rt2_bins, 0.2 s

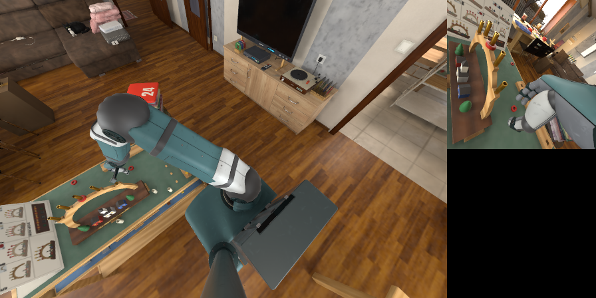R 537 357 989, -1 0 -100, 82 57 -1, 39, tips 15 20 124, 24 73 126, 6 74 126. Base. Camera -9 131 1711, 38 -31 -87, -63 -77 0

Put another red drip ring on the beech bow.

0 128 96 105 129 127 117 152 128 128 128 128 128 128 128 128 128 128 128 128
